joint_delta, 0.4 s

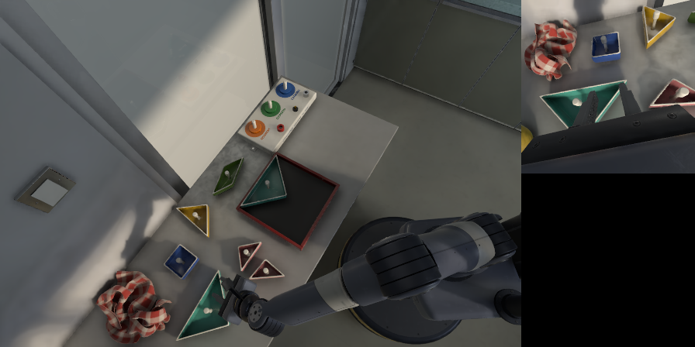R joints -15 55 68 117 -36 90, 735 61 93, 65 -37 -66, -48 -88 3, 38. Torso joints 483. Base. Camera 515 139 1006, 8 -43 -90, -99 5 -11

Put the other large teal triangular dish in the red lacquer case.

R427613270591293494500 B500500500
